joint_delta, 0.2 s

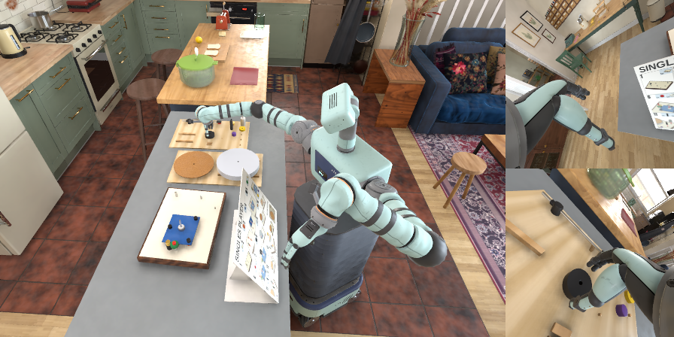R joints 29 85 -23 60 92 -116 144, 366 -741 44, 0 0 -100, -57 -82 0, 64, tips 12 1 104, 20 78 106, 6 78 105. L joints 114 89 -62 98 129 -118 87, 496 331 391, 0 0 -100, -98 -20 0, 81, tips 13 10 103, 18 -89 104, 3 -90 105. Torso joints 209. Base. Camera 807 667 1089, -34 -65 -68, -89 45 1

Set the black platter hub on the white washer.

R494489496496486519497501t500500500i500500500m500500500
